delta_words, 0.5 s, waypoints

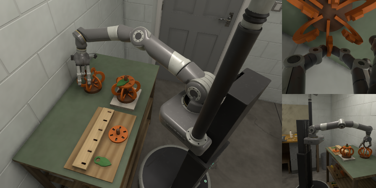R -378 834 967, -15 98 -14, 42 -7 -91, 3, tips 0 -14 175, 30 95 176, 0 12 178, -30 94 176. Base. Camera 971, 3 72 69, 100 -4 0

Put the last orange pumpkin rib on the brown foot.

R right 1 down 3 tipaway 0 open 5t500497500i500500500m500503500r500501500 B500500500
